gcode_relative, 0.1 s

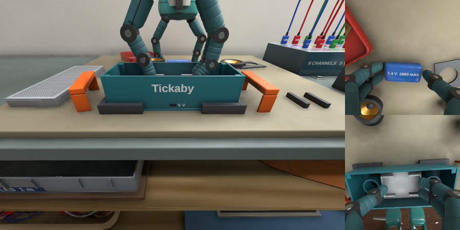R 398 -2 61, -1 0 -100, 0 -100 0, 54, tips 0 -35 145, 12 36 146, -12 36 147. L 591 -14 35, 0 -2 -100, 2 -100 2, 71, tips 0 45 146, 12 -43 147, -12 -43 147. Base. Head 0 33. Camera 191 0 118, 83 0 -55, 0 -100 0

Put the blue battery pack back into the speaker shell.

T1 G91 G1 X0.1 Y-0.6 Z-1.2 A-0.2 B-0.1 C0.0 S39.3
T2 G91 G1 X0.0 Y0.0 Z0.0 A0.0 B0.0 C0.0 S71.2
